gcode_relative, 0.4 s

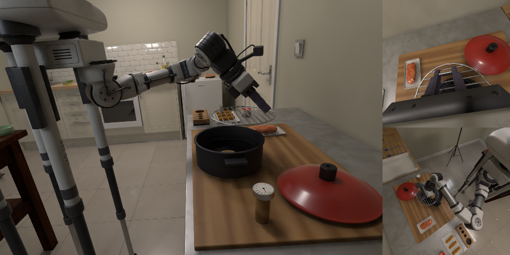R 759 -177 179, 66 -1 -76, -2 -100 -1, 28. Camera 546 -765 345, 0 94 -34, 100 -3 -7

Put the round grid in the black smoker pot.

G91 G1 X-38.8 Y-7.3 Z-42.9 A0.0 B0.0 C0.0 S17.5
